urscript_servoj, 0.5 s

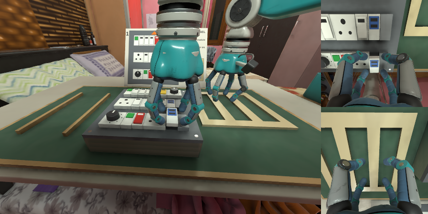R joints 88 27 -82 65 93 -80 -1, 554 -89 55, 1 1 -100, 56 83 1, 57, tips 0 -35 123, 35 0 123, 0 35 123, -35 0 123. L joints 107 33 -98 112 -81 64 61, 358 45 85, 1 1 -100, 82 -57 1, 46, tips 0 30 122, 29 0 123, 0 -29 122, -29 0 123. Torso joints 393. Camera 166 22 209, 84 21 -50, 24 -97 0
servoj([1.5354, 0.4769, -1.4347, 1.1327, 1.6173, -1.3935, -0.0186]) # right
rq_move(140) # right
set_thumb([0.000, -0.035, 0.123]) # right
set_index([0.035, 0.000, 0.123]) # right
set_middle([0.000, 0.035, 0.123]) # right
set_ring([-0.035, 0.000, 0.123]) # right
servoj([1.8693, 0.5837, -1.7161, 1.9571, -1.4108, 1.1229, 1.0632]) # left
rq_move(163) # left
set_thumb([0.000, 0.030, 0.122]) # left
set_index([0.029, 0.000, 0.123]) # left
set_middle([0.000, -0.029, 0.122]) # left
set_ring([-0.029, 0.000, 0.123]) # left
set_torso([0.393])

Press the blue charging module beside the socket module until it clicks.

rq_move(139) # right
servoj([1.8889, 0.5925, -1.6971, 1.9550, -1.3758, 1.1488, 1.0588]) # left
rq_move(237) # left
set_thumb([0.000, 0.009, 0.123]) # left
set_index([0.012, 0.000, 0.124]) # left
set_middle([0.000, -0.010, 0.124]) # left
set_ring([-0.010, 0.000, 0.124]) # left
